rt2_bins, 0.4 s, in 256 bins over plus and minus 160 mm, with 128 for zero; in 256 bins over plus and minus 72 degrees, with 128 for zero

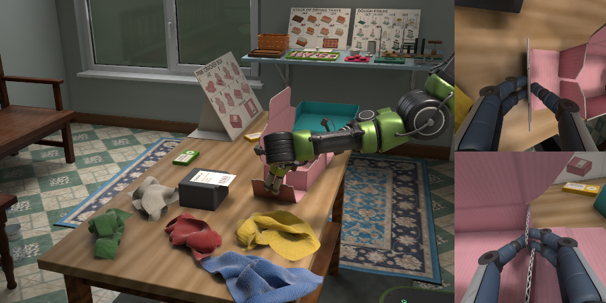R 524 -143 820, 88 -14 -46, -17 -99 -2, 0, tips 0 -9 145, 12 5 144, -12 4 145. L 576 164 834, 23 -40 -89, -33 -89 32, 0, tips 0 8 146, 12 -11 147, -12 -8 147. Base. Camera 409 1473 1466, 21 -91 -37, -98 -22 -2

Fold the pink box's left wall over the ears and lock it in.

0 128 128 128 128 128 128 255 128 128 128 128 128 128 128 128 128 124 116 147 136 126 130 255 128 121 125 128 133 126 128 133 125 128 128 128
